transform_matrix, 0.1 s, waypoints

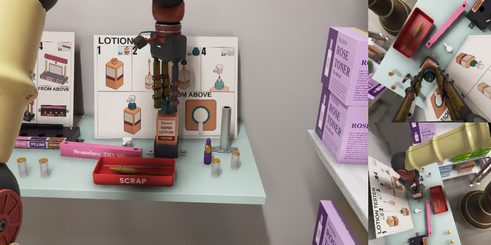R 750 -73 147, 1 0 -100, 72 70 1, 38. Camera -195 -224 487, 92 10 -38, 12 -99 2
matrix: -0.695 0.719 0.007 0.750 0.719 0.695 0.001 -0.073 -0.004 0.006 -1.000 0.147; gripper: 0.038

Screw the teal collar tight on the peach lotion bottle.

matrix: -0.995 -0.095 0.003 0.750 -0.095 0.995 -0.002 -0.072 -0.003 -0.003 -1.000 0.147
